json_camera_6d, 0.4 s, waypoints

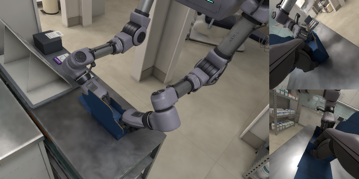R -130 64 892, 20 69 70, 71 39 -58, 0, tips 15 42 123, 21 53 125, 5 53 125, -12 43 55, -28 40 50. L -29 161 811, -36 70 62, 70 64 -31, 4, tips 14 -36 124, 21 -55 125, 5 -56 124, -12 -41 57, -27 -38 53. Base. Camera 697, 15 -72 -68
{"right": {"position": [-0.130, 0.064, 0.892], "rotation": [0.671, -0.615, 0.415, 0.714, 0.386, -0.584], "gripper": 0.000, "thumb": [0.015, 0.042, 0.123], "index": [0.021, 0.053, 0.125], "middle": [0.005, 0.053, 0.125], "ring": [-0.012, 0.043, 0.055], "little": [-0.028, 0.040, 0.050]}, "left": {"position": [-0.029, 0.161, 0.811], "rotation": [0.610, -0.324, 0.723, 0.705, 0.639, -0.308], "gripper": 0.004, "thumb": [0.014, -0.036, 0.124], "index": [0.021, -0.055, 0.125], "middle": [0.005, -0.056, 0.124], "ring": [-0.012, -0.041, 0.057], "little": [-0.027, -0.038, 0.053]}, "base": [0.000, 0.000, 0.000]}

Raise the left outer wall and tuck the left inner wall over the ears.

{"right": {"position": [-0.130, 0.065, 0.893], "rotation": [0.671, -0.615, 0.414, 0.714, 0.386, -0.585], "gripper": 0.000, "thumb": [0.019, 0.066, 0.111], "index": [0.020, 0.035, 0.116], "middle": [0.005, 0.041, 0.118], "ring": [-0.012, 0.043, 0.055], "little": [-0.028, 0.040, 0.051]}, "left": {"position": [-0.029, 0.168, 0.821], "rotation": [0.613, -0.320, 0.723, 0.703, 0.639, -0.313], "gripper": 0.000, "thumb": [0.018, -0.056, 0.116], "index": [0.020, -0.045, 0.121], "middle": [0.005, -0.047, 0.121], "ring": [-0.012, -0.043, 0.056], "little": [-0.027, -0.039, 0.051]}, "base": [0.000, 0.000, 0.000]}
